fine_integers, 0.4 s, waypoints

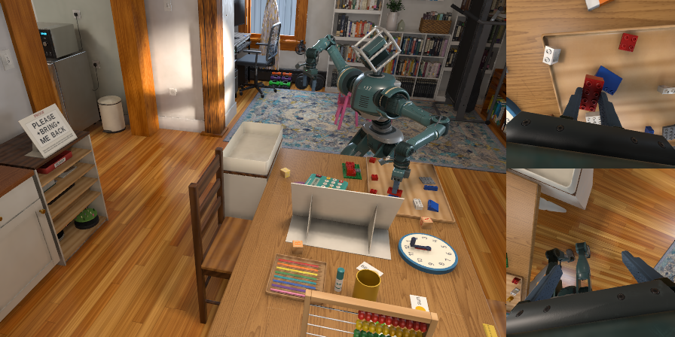R 320 -266 1054, 0 0 -100, 0 -100 0, 110. L 315 642 830, 0 1 -100, -76 -65 0, 30. Base. Camera 1458 1794 1768, -30 -82 -49, -94 34 1
32041,-26605,105437,31414,-3,-3,11000,31471,64238,82965,-28443,13198,87,3047,0,0,0

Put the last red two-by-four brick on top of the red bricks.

32054,-26599,105436,31417,-3,3,11000,31676,48633,82924,-24367,19876,120,2047,4,-10,-1
